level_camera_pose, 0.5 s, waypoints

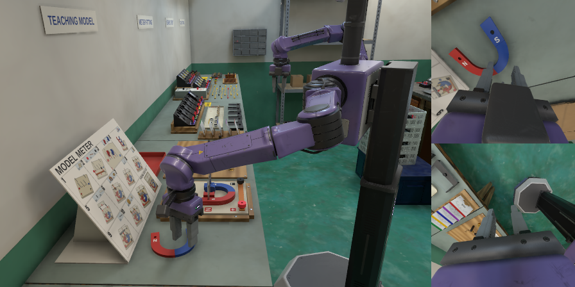R 307 313 1566, 0 100 0, 93 0 -37, 35. L -92 520 690, 0 100 0, 83 0 -56, 42. Base. Camera 558, -1 35 94, 100 2 0
R577578642500600500593500463035 L477630422500600500583500444042 B500500500

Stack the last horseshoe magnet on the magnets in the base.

R577579641500600500593500464035 L478638425500600500583500445042
